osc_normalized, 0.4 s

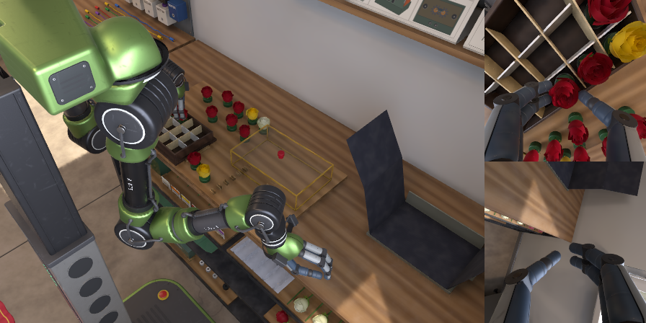R 280 -536 247, 42 -66 -62, 33 -52 79, 13, tips 0 -15 146, 12 14 146, -12 14 147. L 511 336 87, 0 0 -100, 70 71 0, 39, tips 0 28 145, 12 -28 146, -12 -28 146. Base. Camera -203 -835 1164, 46 53 -71, 74 -68 -3

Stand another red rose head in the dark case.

[-0.002, -0.001, 0.000, 0.000, 0.000, 0.000, 0.81, 0.000, 0.000, 0.000, 0.000, 0.000, 0.000, 0.000, 0.000, 0.000, 0.001, 0.003, -0.034, 0.000, 0.000, 0.000, 0.62, 0.000, 0.000, 0.000, 0.000, 0.000, 0.000, 0.000, 0.000, 0.000, 0.000, 0.000, 0.000]
